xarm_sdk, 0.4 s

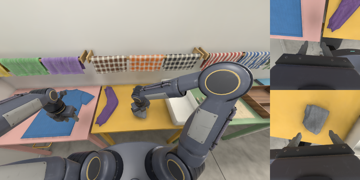R 367 -64 108, 12 -11 -99, 37 -92 14, 98. L 290 360 172, -1 0 -100, 0 -100 0, 48. Base. Head -3 49. Camera 50 -3 691, 66 -3 -75, -5 -100 0
right.set_servo_cartesian([366.8, -64.3, 107.6, 171.7, -3.9, 22.3])
right.set_gripper_position(759)
left.set_servo_cartesian([289.8, 360.1, 171.8, -179.7, 0.4, 0.0])
left.set_gripper_position(373)
base.move(0.0, 0.0, 0.0)
head.move(-3.0, 48.7)

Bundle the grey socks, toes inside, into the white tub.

right.set_servo_cartesian([387.0, -65.8, 111.1, 177.2, -1.7, 8.3])
right.set_gripper_position(829)
left.set_servo_cartesian([289.9, 360.3, 171.6, -179.7, 0.4, 0.0])
base.move(-0.1, 0.2, 0.0)
head.move(-3.1, 48.7)
